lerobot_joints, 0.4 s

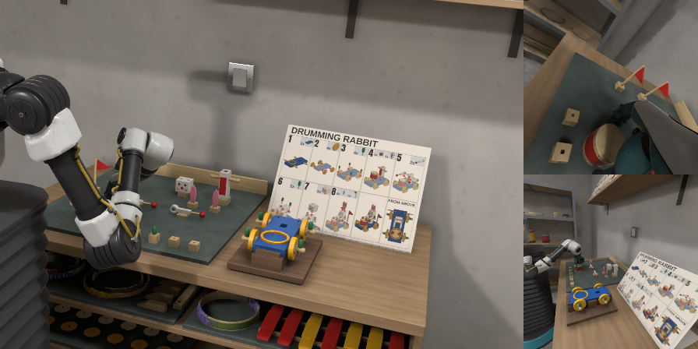R joints 9 23 122 56 -98 -38, 408 -208 53, 0 1 -100, 45 89 1, 71, tips 15 4 124, 24 90 126, 6 90 125, -10 40 66, -22 39 60. Torso joints 343. Base. Camera -1022 -765 690, 94 12 -32, 16 -98 9
{"j1.pos": 9.2, "j2.pos": 23.1, "j3.pos": 121.9, "j4.pos": 55.9, "j5.pos": -97.9, "j6.pos": -37.7, "grip.pos": 74, "thumb_x.pos": 14.7, "thumb_y.pos": 4.0, "thumb_z.pos": 124.2, "index_x.pos": 23.7, "index_y.pos": 90.0, "index_z.pos": 125.5, "middle_x.pos": 6.2, "middle_y.pos": 90.3, "middle_z.pos": 125.2, "ring_x.pos": -9.9, "ring_y.pos": 39.9, "ring_z.pos": 66.5, "little_x.pos": -21.6, "little_y.pos": 39.2, "little_z.pos": 60.0, "t1.pos": 343.0, "forward.pos": 0.0, "left.pos": 0.0, "turn_left.pos": 0.0}

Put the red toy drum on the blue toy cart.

{"j1.pos": 9.2, "j2.pos": 23.0, "j3.pos": 122.0, "j4.pos": 55.9, "j5.pos": -98.0, "j6.pos": -37.7, "grip.pos": 61, "thumb_x.pos": 14.8, "thumb_y.pos": 11.5, "thumb_z.pos": 124.2, "index_x.pos": 23.7, "index_y.pos": 84.1, "index_z.pos": 125.5, "middle_x.pos": 6.2, "middle_y.pos": 83.0, "middle_z.pos": 125.2, "ring_x.pos": -10.7, "ring_y.pos": 40.0, "ring_z.pos": 66.0, "little_x.pos": -21.4, "little_y.pos": 39.2, "little_z.pos": 60.1, "t1.pos": 342.9, "forward.pos": 0.0, "left.pos": -0.1, "turn_left.pos": 0.0}
